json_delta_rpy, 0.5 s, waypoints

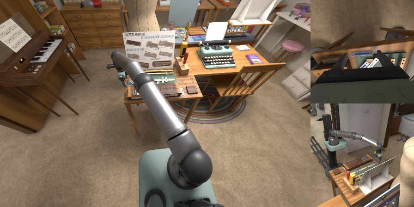R 696 321 796, 0 -3 -100, 100 -5 0, 90. Camera 4 143 1452, 57 -5 -82, -10 -100 0

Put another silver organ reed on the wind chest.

{"arm": {"position": {"x": -0.2, "y": -0.2, "z": -18.0}, "rotation": {"roll": 1.0, "pitch": -0.1, "yaw": 0.0}}}
